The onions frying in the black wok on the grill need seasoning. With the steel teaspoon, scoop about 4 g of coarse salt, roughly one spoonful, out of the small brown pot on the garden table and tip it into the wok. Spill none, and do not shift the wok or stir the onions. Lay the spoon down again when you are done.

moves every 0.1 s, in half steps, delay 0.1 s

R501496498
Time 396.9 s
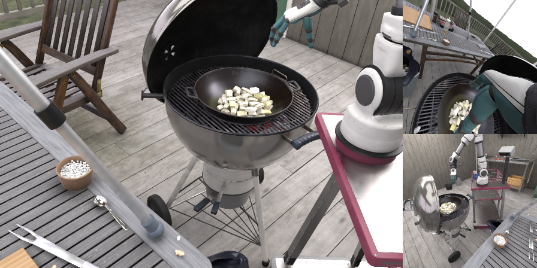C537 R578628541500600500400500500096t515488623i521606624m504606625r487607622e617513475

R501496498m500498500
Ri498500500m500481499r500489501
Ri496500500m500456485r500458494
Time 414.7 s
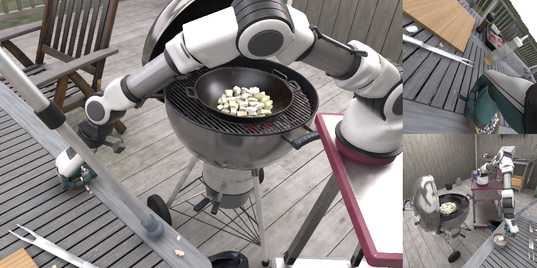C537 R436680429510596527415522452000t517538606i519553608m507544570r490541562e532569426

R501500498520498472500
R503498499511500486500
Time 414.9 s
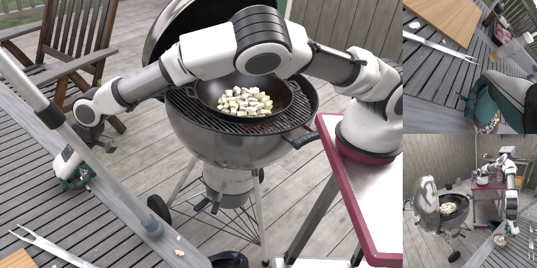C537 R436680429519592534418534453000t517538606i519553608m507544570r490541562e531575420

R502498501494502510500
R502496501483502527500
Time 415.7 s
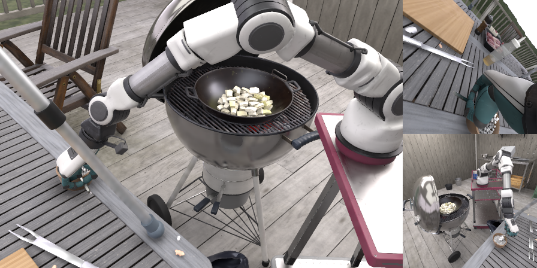C537 R436680428504597524414516452000t517538606i519553608m507544570r490541562e532567427

hold
R502496501
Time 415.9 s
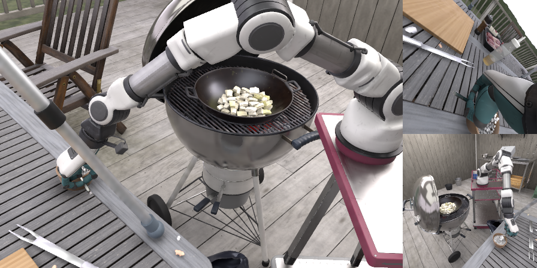C537 R436680429504597524414516452000t517538606i519553608m507544570r490541562e532567427

hold
R502496501
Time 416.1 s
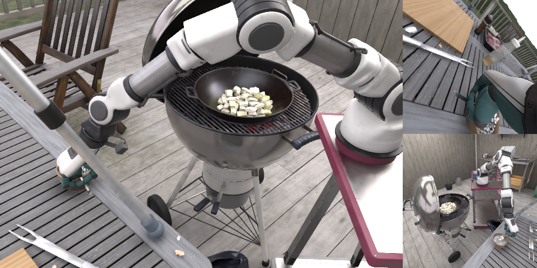C537 R436680429504597524414516452000t517538606i519553608m507544570r490541562e532567428

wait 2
R503496499
R503492502
R506486506503502502500
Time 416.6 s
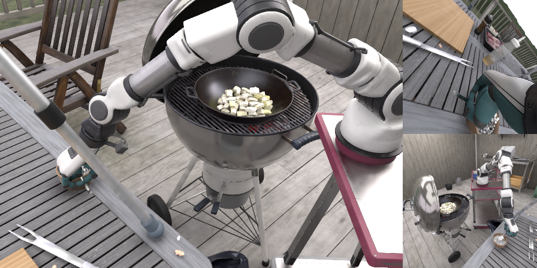C537 R436680429504597524414516452000t517538606i519553608m507544570r490541562e532567428

R510476511505504503500t502504497
R514466516507504504500
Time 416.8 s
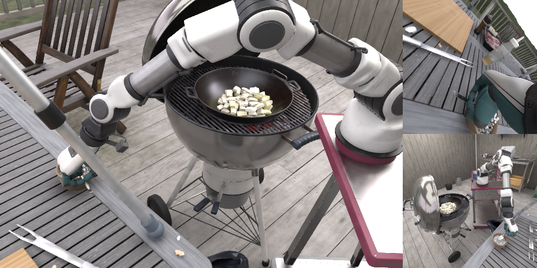C537 R436678430504597525413516453000t517538606i519553608m507544570r490541562e533566427

R517460525510504506500
R523462531510506506500
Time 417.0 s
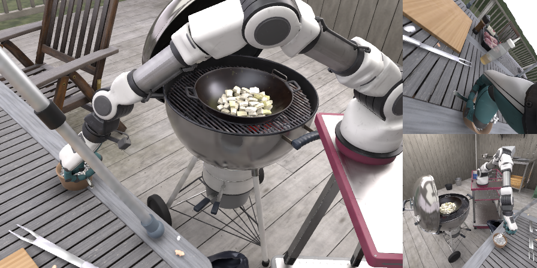C537 R438675432503596527412515454000t518537606i519552608m507544570r490541562e535563427

R533472549507510504500
R545482563503514502500r500500499
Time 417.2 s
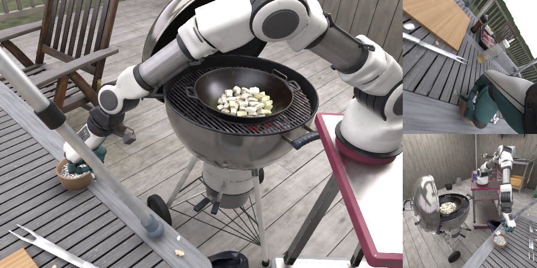C537 R440671435501595531411515457000t518537606i520552608m507544570r490541562e538559426

R553490573502516501500
R558494578500516500500
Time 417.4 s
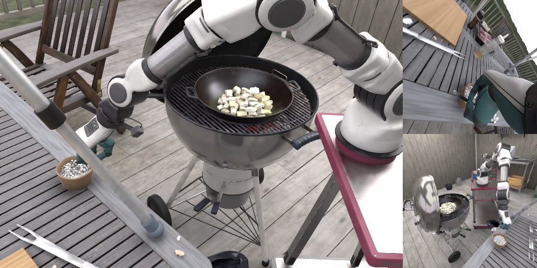C537 R444669442502595532409514462000t518537606i520552608m507544570r490541562e541554429

R559496584500518500500
R559498584501518498500
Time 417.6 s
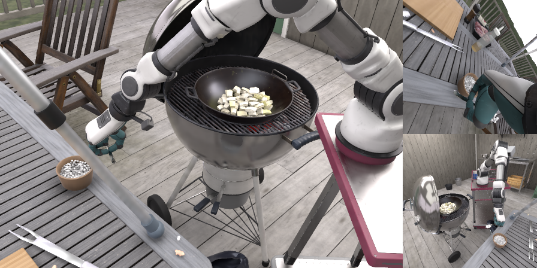C537 R450669451503595532407514467000t518537606i520552608m507544570r490541562e542550434

R558498578501516498500
R559496579500516500500
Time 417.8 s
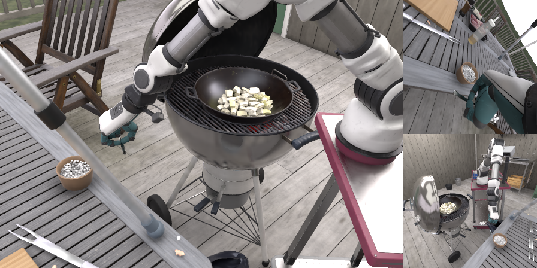C537 R458669462506595532404515475000t518537606i520552608m507544570r490541561e545544444

R561496580500518500500
R562498578500518500500
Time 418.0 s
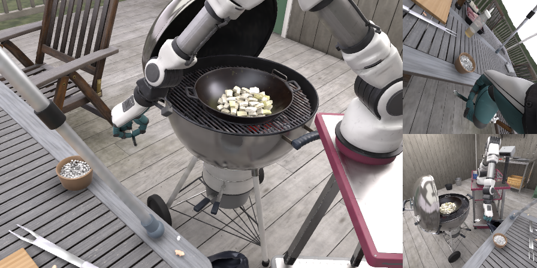C537 R463669469507595531403514480000t518537606i520552608m507544570r490541561e546542448

R563498577501518498500
R562496578501518498500
